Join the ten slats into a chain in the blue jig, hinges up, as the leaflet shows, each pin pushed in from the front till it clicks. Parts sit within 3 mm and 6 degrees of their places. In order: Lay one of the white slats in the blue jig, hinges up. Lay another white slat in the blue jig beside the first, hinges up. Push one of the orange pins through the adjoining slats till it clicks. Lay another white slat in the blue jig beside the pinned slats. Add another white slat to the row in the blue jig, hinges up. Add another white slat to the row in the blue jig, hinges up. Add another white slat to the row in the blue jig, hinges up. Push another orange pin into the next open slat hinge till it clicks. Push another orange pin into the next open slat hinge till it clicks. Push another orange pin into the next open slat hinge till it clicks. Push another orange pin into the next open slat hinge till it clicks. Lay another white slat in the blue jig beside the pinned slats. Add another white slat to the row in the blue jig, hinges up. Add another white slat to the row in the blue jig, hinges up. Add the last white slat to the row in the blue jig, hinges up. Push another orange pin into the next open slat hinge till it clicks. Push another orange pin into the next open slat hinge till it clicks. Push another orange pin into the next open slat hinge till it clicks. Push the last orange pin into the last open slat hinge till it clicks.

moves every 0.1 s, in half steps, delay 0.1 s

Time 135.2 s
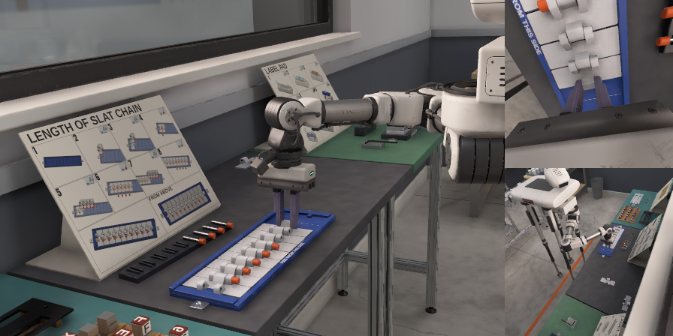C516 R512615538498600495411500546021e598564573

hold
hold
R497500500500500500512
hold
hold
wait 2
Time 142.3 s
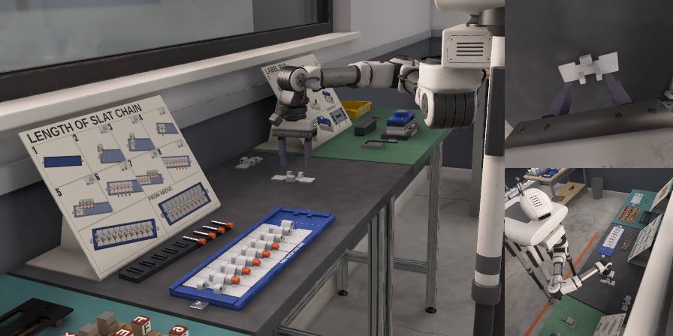C516 R523611633500600500409500541058e604558675

R497530500
R500518500
hold
hold
R500500500500500500475
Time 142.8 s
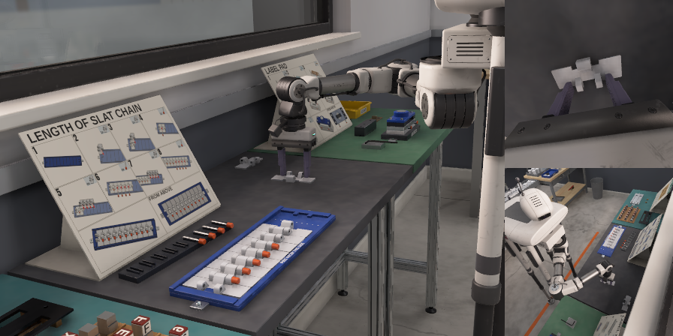C516 R523617634500600500408500540058e603561675

hold
hold
hold
hold
hold
hold
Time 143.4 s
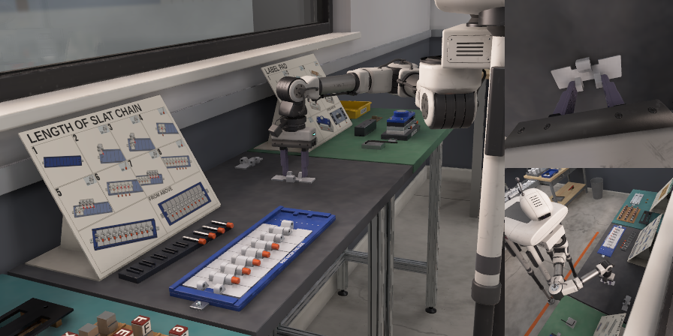C516 R523617634500600500408500540044e603561675

hold
R500476497499498502500
R499452492499492502500
R497436476500476500500
R495438458500460500500
R493454437500442500500
R493474427500432500500
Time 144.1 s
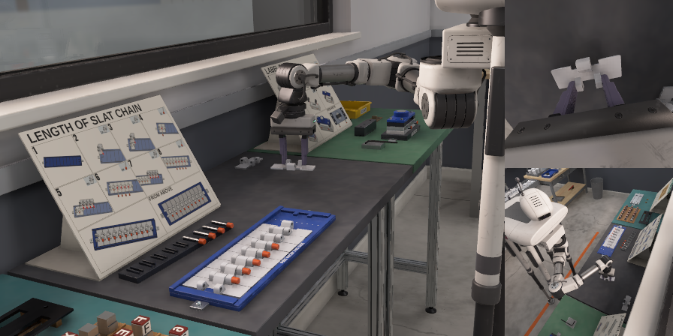C516 R522606629500600500403500526044e601555674

R492490421500426500500
R492496421500424500500e435512489
R492498421500424500500
R492500421500424500500
R492500421500424500500
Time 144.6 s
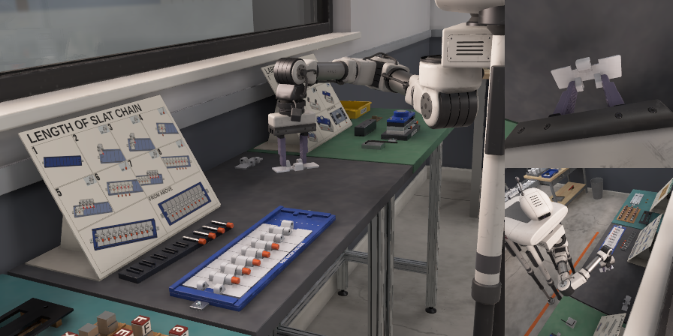C516 R521603612500600500405500470044e586556672

R493498419500424500500
R493498419498426499500
R493500419498426499500
R492500421500426500500
R492498421500424500500
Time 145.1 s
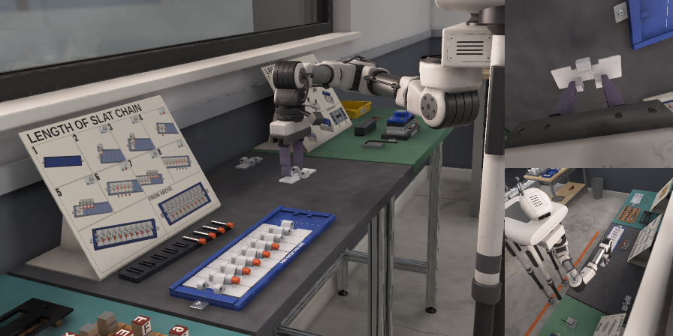C516 R519602592500600500443500418044e569556665

R492498421500424500500
R492498421500424500500
R493500422500426500500
R493500422498426499500
R493500419498424499500e436512441
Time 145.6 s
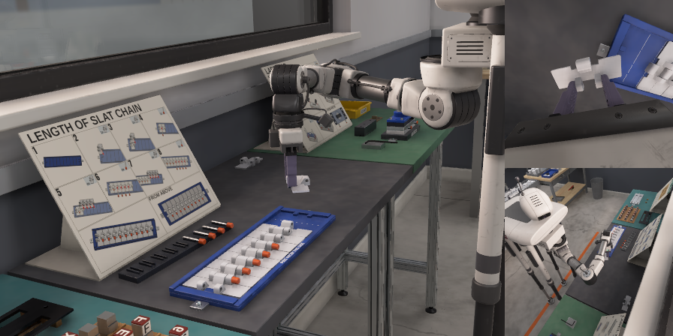C516 R517602571500600501511500401044e551557654

R493498419499424502500e438512435
R493500419499424502500
R492502424500426500500
R493514429500432500500
R494524439500442500500
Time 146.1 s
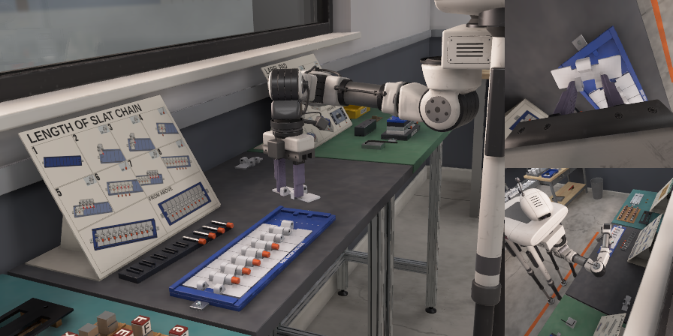C516 R516602553500600500565500424044e536559638

R497532459500462500500
R499534477500478500500
R499524492
hold
hold
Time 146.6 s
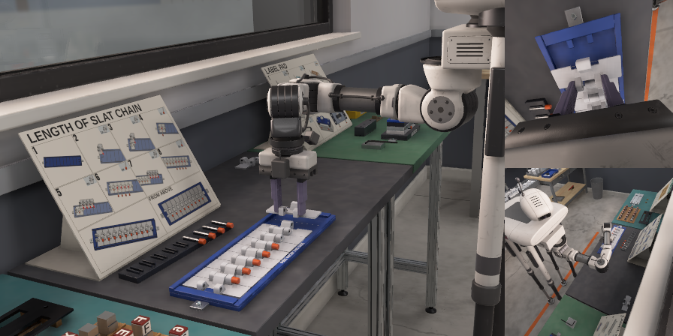C516 R515609542500600501588500453044e530562630

hold
R504510505499500502500
R507520507497498500500
R505524506
R502520504
R497514500
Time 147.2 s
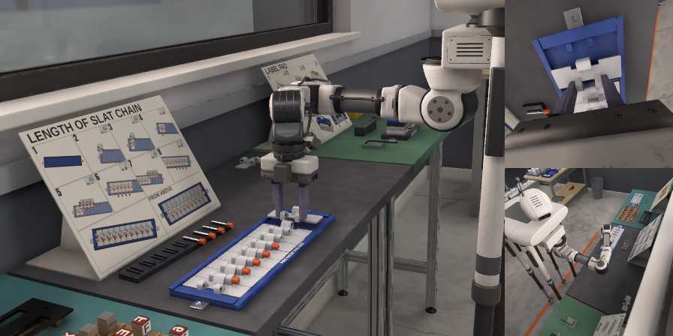C516 R515612543500600499589499454044e531564632

R496508502
R496506499
R497506500
R497506498
R498504496
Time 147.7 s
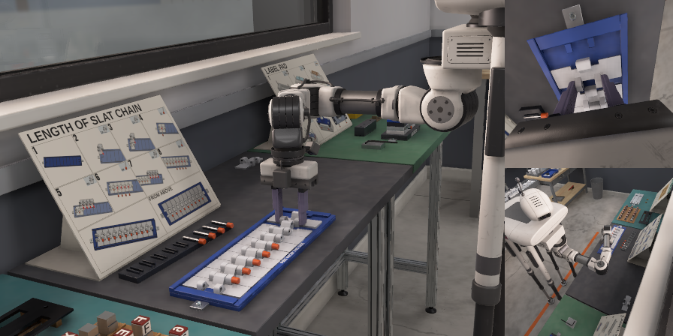C516 R515614543500600499589499454044e532566632

R499502494
R499502494
R497502493
R496502492
R494502491
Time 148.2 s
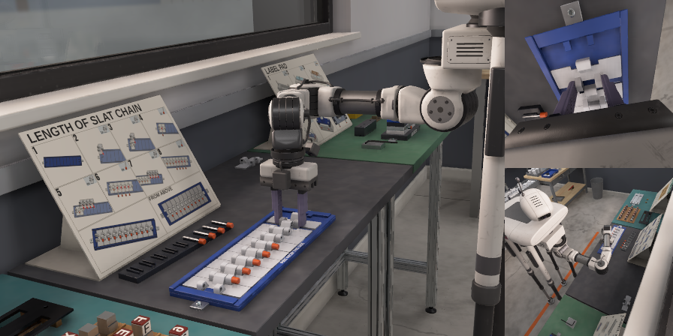C516 R515615542500600499588500453044e531565631

R492502490
R494502491
hold
hold
R498502499
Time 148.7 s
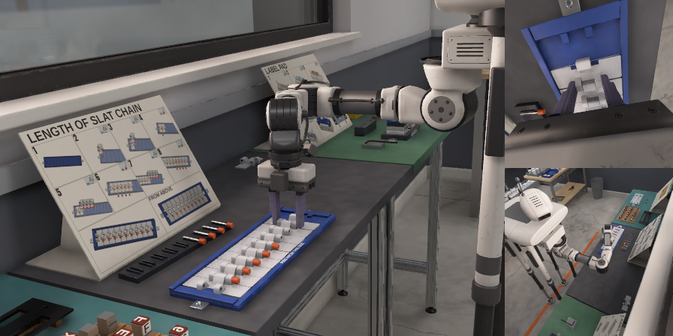C516 R513615540500600499589500453044e530565629

hold
hold
R500500500500500500500
hold
hold
hold
R500500500500500500513
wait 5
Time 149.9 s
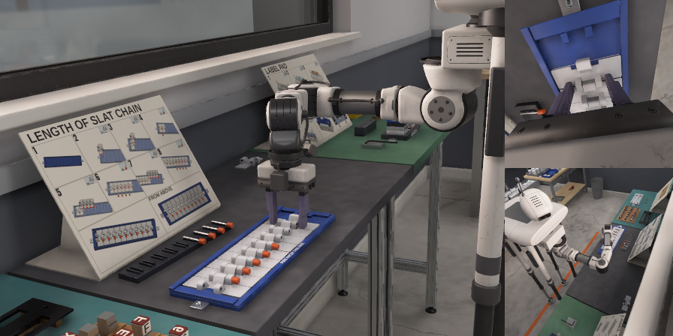C516 R513615540500600499588500453057e530565629

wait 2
R499476504
R497452515499504502500
R493434541499514502500
R491440572497526500500
R487458606497536500500
R485480629497542500500
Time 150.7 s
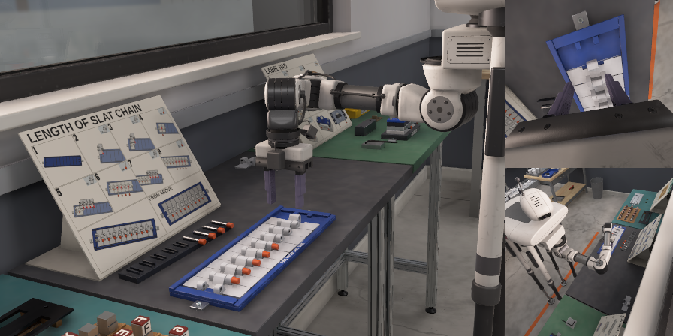C516 R512604547499600499584500446057e534560635

R485496641499546502500
R485500641499546502500
R483502639499546502500
R483500639499548502500e604480571
R485500641500548503500e601476558
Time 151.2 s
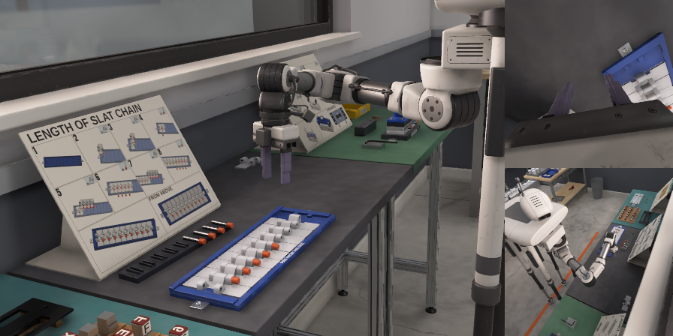C516 R509602577497600497561500421057e556561658

R485500641500546503500e593482545
R485502641500546503500e584502537
R483502642500546503500
R485500641500548503500
R485502641500548503500
